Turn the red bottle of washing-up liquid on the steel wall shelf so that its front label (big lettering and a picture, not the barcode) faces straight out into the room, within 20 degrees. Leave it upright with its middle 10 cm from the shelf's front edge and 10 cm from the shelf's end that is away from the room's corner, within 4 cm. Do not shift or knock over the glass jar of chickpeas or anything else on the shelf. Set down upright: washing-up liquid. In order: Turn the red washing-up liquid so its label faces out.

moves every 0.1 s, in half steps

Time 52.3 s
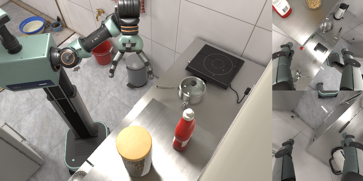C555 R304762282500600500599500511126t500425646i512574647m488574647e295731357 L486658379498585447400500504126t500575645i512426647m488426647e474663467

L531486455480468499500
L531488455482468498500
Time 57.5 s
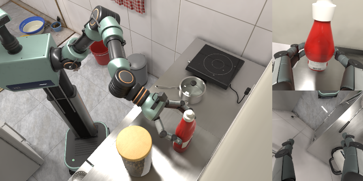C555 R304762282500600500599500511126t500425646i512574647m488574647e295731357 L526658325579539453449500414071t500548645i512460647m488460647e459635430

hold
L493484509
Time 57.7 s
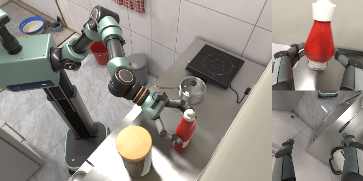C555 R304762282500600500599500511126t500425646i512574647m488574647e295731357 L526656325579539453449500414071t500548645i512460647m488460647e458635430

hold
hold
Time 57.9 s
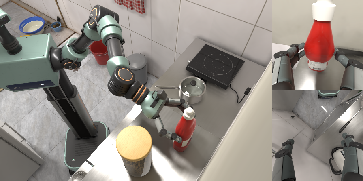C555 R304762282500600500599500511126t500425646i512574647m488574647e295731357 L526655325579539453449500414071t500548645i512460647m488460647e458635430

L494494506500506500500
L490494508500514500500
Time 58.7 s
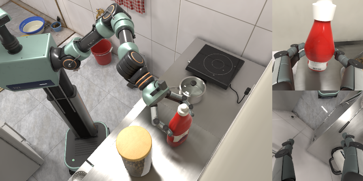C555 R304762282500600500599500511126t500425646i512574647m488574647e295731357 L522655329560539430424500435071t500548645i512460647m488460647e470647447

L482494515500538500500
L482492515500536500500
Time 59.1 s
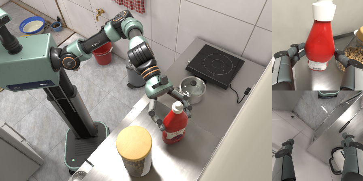C555 R304762282500600500599500511126t500425646i512574647m488574647e295731357 L519655330540539417410500457071t500548645i512460647m488460647e477659452

L483494519499538498500
L483496519500538500500
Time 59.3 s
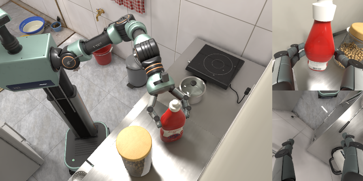C555 R304762282500600500599500511126t500425646i512574647m488574647e295731357 L518655332528539412405500470071t500548645i512460647m488460647e479665453

L485496516500536500500
L483498517500536500500
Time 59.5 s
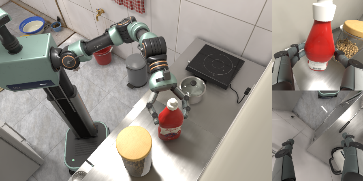C555 R304762282500600500599500511126t500425646i512574647m488574647e295731357 L517655333516539409402500482071t500548645i512460647m488460647e480667453

L483498517499536498500
L483498517499536498500
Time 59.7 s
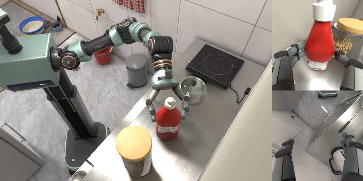C555 R304762282500600500599500511126t500425646i512574647m488574647e295731357 L516655334508539408400500492071t500548645i512460647m488460647e480667452

L483498517500538500500
L483498517500536500500
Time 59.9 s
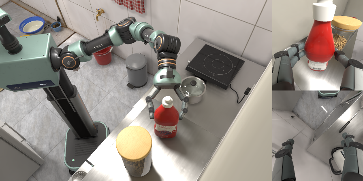C555 R304762282500600500599500511126t500425646i512574647m488574647e295731357 L514656335492539408400500508071t500548645i512460647m488460647e479665451

L483498517500536500500
L481498518500538500500
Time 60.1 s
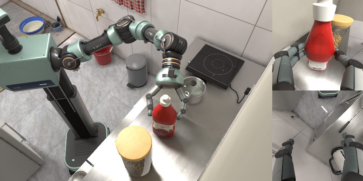C555 R304762282500600500599500511126t500425646i512574647m488574647e295731357 L513656336481539410402500521071t500548645i512460647m488460647e478662449

L482498515500538500500
L481498513498536501500
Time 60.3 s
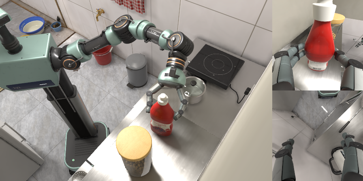C555 R304762282500600500599500511126t500425646i512574647m488574647e295731357 L511656338472540413405500531071t500548645i512460647m488460647e477658444

L483498511497530499500
L484500510497522499500
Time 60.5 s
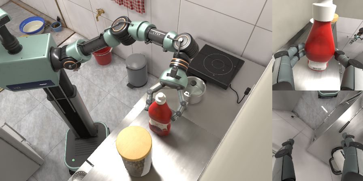C555 R304762282500600500599500511126t500425646i512574647m488574647e295731357 L510657338459539418410500544071t500548645i512460647m488460647e476656438

L488502508498512501500
L493506509
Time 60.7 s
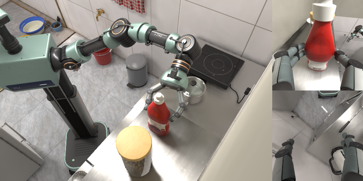C555 R304762282500600500599500511126t500425646i512574647m488574647e295731357 L509658339455539420413501549071t500548645i512460647m488460647e476656436

L494504508
L494502508500500500500
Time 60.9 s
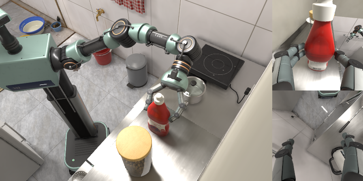C555 R304762282500600500599500511126t500425646i512574647m488574647e295731357 L509658339455539420413500549071t500548645i512460647m488460647e476657436

hold
L493498505
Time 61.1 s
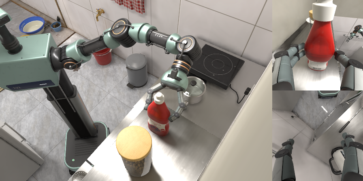C555 R304762282500600500599500511126t500425646i512574647m488574647e295731357 L509659339455539420413501549071t500548645i512460647m488460647e476657436

hold
hold
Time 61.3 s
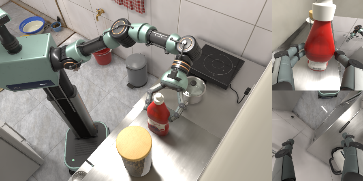C555 R303762282500600500599500511126t500425646i512574647m488574647e295731357 L509659339455539420413500549071t500548645i512460647m488460646e476657436

L496500506t500483499i500513498m500513498
L496500508t500494500i500505500m500505500
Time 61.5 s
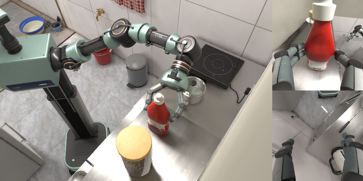C555 R304762282500600500599500511126t500425646i512574647m488574647e295731357 L509659339455539420413500549072t500548645i512460647m488460646e476657436

L498498511t500501500i500499500m500499500
L502496516t500502500i500498500m500498500
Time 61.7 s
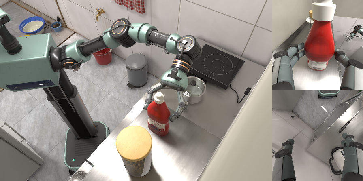C555 R303762282500600500599500511126t500425646i512574647m488574647e295731357 L509659340455539420413500549073t500549645i512459647m488459647e476657437

L508494529t500503500i500497500m500497500
L517492541t500504500i500496500m500496500
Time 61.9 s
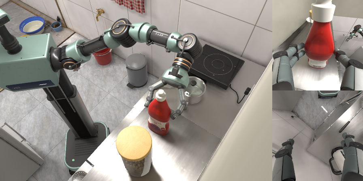C555 R303762282500600500599500511126t500425646i512574647m488574647e295731357 L510658342455539420413500549076t500551645i512457647m488457647e477658437

L523484558502496499500t500511500i500485500m500486500
L524476566502492499500t500513500i500482500m500483500
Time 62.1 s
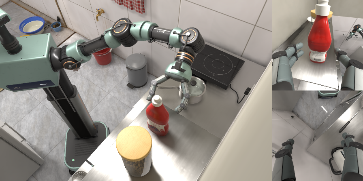C555 R304762282500600500599500511126t500425646i512574647m488574647e295731357 L513657347456539419412500548084t500554645i512453647m488453647e477658439

L506470547502484499500t500508500
L485470518502478499500
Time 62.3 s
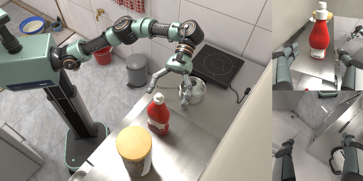C555 R304762282500600500599500511126t500425646i512574647m488574647e295731357 L515655352460540418410500544104t500563645i512441647m488442647e478660444

L473470501502472499500
L470472498502468499500
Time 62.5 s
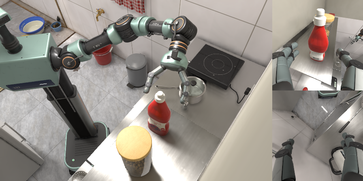C555 R304762282500600500599500511126t500425646i512574647m488574647e295731357 L513652352468540414406499535106t500562646i512439647m488440647e479663451

L470472498502464499500
L468476499501462497500
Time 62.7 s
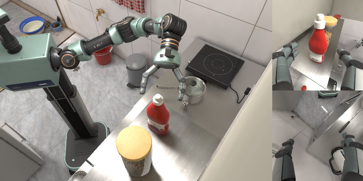C555 R303762282500600500599500511126t500425646i512574647m488574647e295731357 L510648351482541411402500520106t500562645i512439647m488440647e480668455

L468480501499460498500
L468484501500460500500
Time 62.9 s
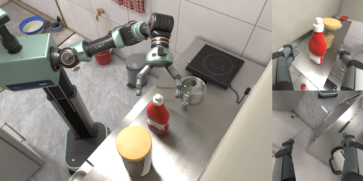C555 R304762282500600500599500511126t500425646i512574647m488574647e295731357 L507647351495541409400500506106t500562645i512439647m488440647e482676456

L470486500500460500500
L468492501502458499500
